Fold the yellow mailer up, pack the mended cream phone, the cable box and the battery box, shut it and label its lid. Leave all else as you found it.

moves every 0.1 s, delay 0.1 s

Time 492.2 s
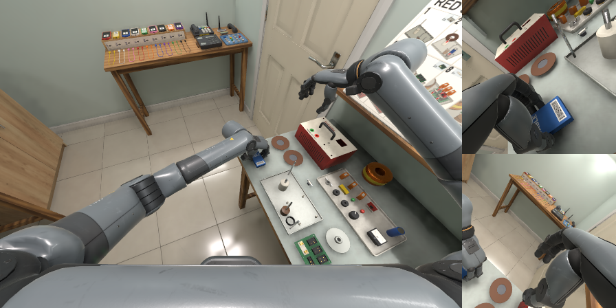C555 R566590364493599512451486586057t517510623i527584625m506584625r484583621e618578262 L531661361507600503407508465039t516487624i525431625m506431625r487458557e444603289 E500554

L498491499503500491500
hold
L500499500500500498500
hold
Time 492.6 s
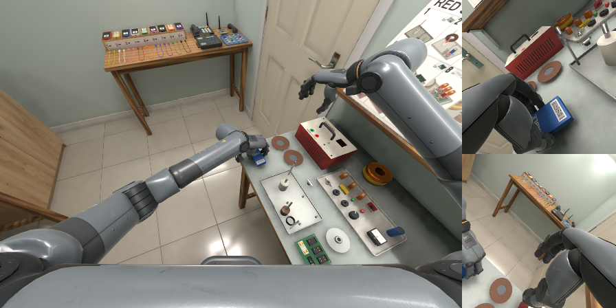C555 R566590364493599512451486586057t517510623i527584625m506584625r484583621e618578262 L531658361517598507408519465039t516487624i525431625m506431625r487458557e440606287 E500554

hold
hold
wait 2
L501500499
hold
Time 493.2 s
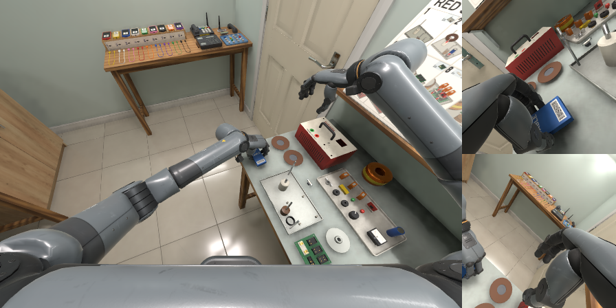C555 R566590364493599512451486586057t517510623i527584625m506584625r484583621e618578262 L531658361518598507408519465039t516487624i525431625m506431625r487458557e440606286 E500554

hold
hold
L495479500
L489460499
L483457497500498500500
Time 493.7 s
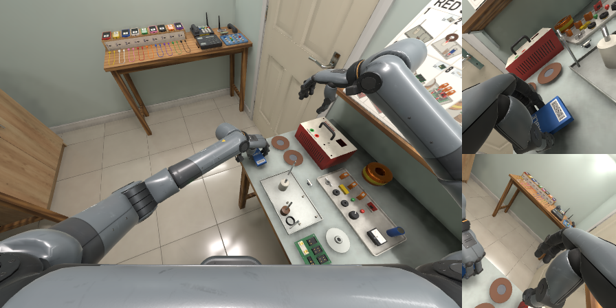C555 R566590364493599512451486586057t517510623i527584625m506584625r484583621e618578262 L530655360518598507408519465039t516487624i525431625m506431625r487458557e438606286 E500554

L477465494500496500500
L468477488500494500500
L459489483499491500500
L455494481499489500500
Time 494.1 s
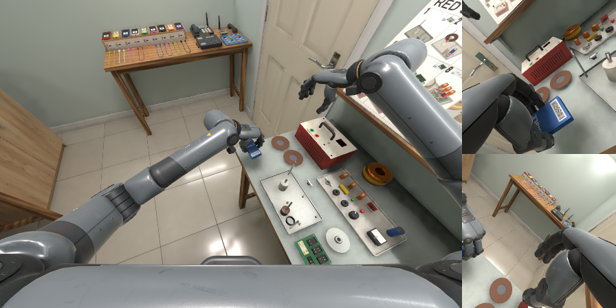C555 R566590364493599512451486586057t517510623i527584625m506584625r484583621e618578262 L520639358518598509410520460039t516487624i525431625m506431625r487458557e427606283 E500554

L455493481499489500500
L455493481499489501500
L455494481499489501500
L455494481499489500500
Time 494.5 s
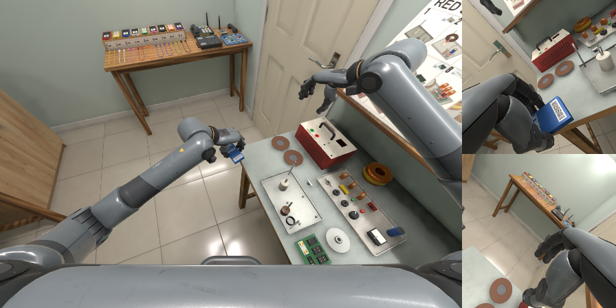C555 R566590364493599512451486586057t517510623i527584625m506584625r484583621e618578262 L501636350516598511418519446039t516487624i525431625m506431625r487458557e412609269 E500554

L454494481499489500500
L454494481499489501500
L455494481499489501500
L455495481499490501500e481492459
